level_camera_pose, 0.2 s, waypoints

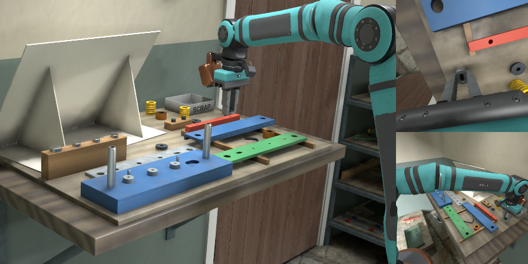R 123 455 1732, 0 100 0, -70 0 -72, 21. Base. Camera 493, 2 29 96, 100 -7 0
R531614683500600500430500428021 B500500500

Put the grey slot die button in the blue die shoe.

R530606677500600500435500424000
